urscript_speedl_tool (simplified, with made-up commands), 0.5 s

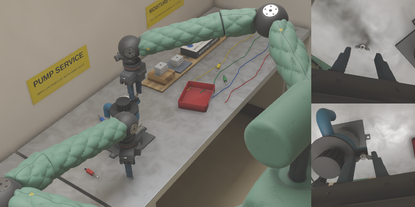R -142 996 1388, 0 100 0, 55 0 84, 37. L -163 1145 1131, 0 100 1, 10 -1 99, 54. Camera 1199, -4 60 80, 100 6 0

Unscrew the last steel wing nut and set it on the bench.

right: speedl(in_tool([-0.002, 0.002, -0.006, 0.01, 0.00, -0.77]), a=5)
right: rq_move(254)
left: speedl(in_tool([0.000, 0.000, 0.000, 0.00, 0.00, 0.00]), a=5)
left: rq_move(130)
